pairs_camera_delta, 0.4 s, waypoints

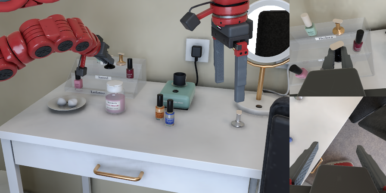R 172 -22 706, 11 87 48, 24 44 -86, 80. L -122 -120 1154, 27 20 94, 95 12 -29, 12. Camera 446, 0 -92 -38

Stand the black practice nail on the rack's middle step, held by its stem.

R: position x=+0 y=+0 z=+0 | L: position x=-19 y=+5 z=+54 rotation rx=+0.1 ry=-1.1 rz=-0.5 grip=-12
